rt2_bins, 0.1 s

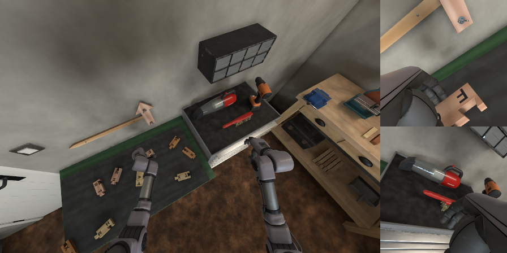R 429 -330 1151, 0 0 -100, 100 0 0, 65, tips 15 6 124, 24 87 126, 5 87 125, -11 40 66, -27 37 60. L 445 318 951, -1 0 -100, -81 -59 1, 40, tips 15 -19 124, 23 -74 125, 5 -74 125, -12 -43 56, -28 -40 51. Base. Head 0 63. Camera 223 0 1846, 45 0 -89, 0 -100 0

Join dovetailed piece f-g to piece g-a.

0 128 128 128 128 128 128 82 128 128 128 128 128 128 128 128 128 128 128 128 128 128 128 126 132 127 127 129 153 189 128 128 128 128 128 128 128 128 128 128 128 128 128 128 128 128 128 128 128 128
